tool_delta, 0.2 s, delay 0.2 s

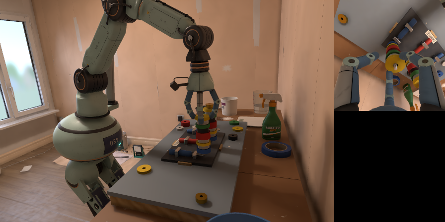R 101 211 705, 0 100 1, 22 -1 98, 53, tips 0 -35 147, 29 17 146, -30 17 147. Base. Camera 1196, -2 25 97, 100 8 0

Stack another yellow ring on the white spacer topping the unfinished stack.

R500500502500500500515t500492500i506505500m494505499 B500500500
